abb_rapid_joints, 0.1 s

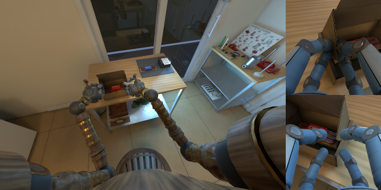R joints 71 11 -97 127 13 -59 140, 667 35 147, 76 51 -40, 11 -72 -69, 43, tips 0 -31 179, 30 0 178, 0 31 178, -30 0 179. L joints 59 -8 -42 131 29 -67 108, 678 265 137, 89 -23 -40, 14 -70 70, 5, tips 0 12 179, 14 -2 179, 2 -12 179, -11 2 179. Torso joints 321. Base. Camera 106 -8 757, 58 -8 -81, -13 -99 0
T_ROB_R: MoveAbsJ [70.7,11.3,-97.1,127.0,12.7,-58.5,139.5], vmax, fine, tool0;
T_ROB_R: g_MoveTo 42.7;
T_ROB_R: Set_thumb [0.0,-30.9,179.1];
T_ROB_R: Set_index [30.4,0.4,178.4];
T_ROB_R: Set_middle [-0.1,31.4,178.3];
T_ROB_R: Set_ring [-30.3,-0.2,178.9];
T_ROB_L: MoveAbsJ [59.3,-8.4,-41.7,130.9,28.9,-67.3,108.2], vmax, fine, tool0;
T_ROB_L: g_MoveTo 5.1;
T_ROB_L: Set_thumb [0.0,12.5,178.8];
T_ROB_L: Set_index [13.5,-2.3,179.2];
T_ROB_L: Set_middle [2.2,-12.3,178.6];
T_ROB_L: Set_ring [-11.1,1.9,179.3];
Set_torso [321.5];
Set_base [0.0,0.0,0.0];

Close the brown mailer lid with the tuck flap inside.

T_ROB_R: MoveAbsJ [67.2,15.9,-93.6,130.0,18.0,-61.9,135.9], vmax, fine, tool0;
T_ROB_R: g_MoveTo 44.3;
T_ROB_R: Set_thumb [0.0,-31.6,179.2];
T_ROB_R: Set_index [31.9,0.3,178.5];
T_ROB_R: Set_middle [0.3,31.9,179.2];
T_ROB_R: Set_ring [-31.7,0.0,179.0];
T_ROB_L: MoveAbsJ [59.3,-8.0,-41.7,130.4,29.4,-67.7,108.0], vmax, fine, tool0;
T_ROB_L: g_MoveTo 0.0;
T_ROB_L: Set_thumb [0.0,4.0,174.1];
T_ROB_L: Set_index [-1.6,0.3,171.0];
T_ROB_L: Set_middle [-0.2,1.0,170.6];
T_ROB_L: Set_ring [3.3,-0.4,171.0];
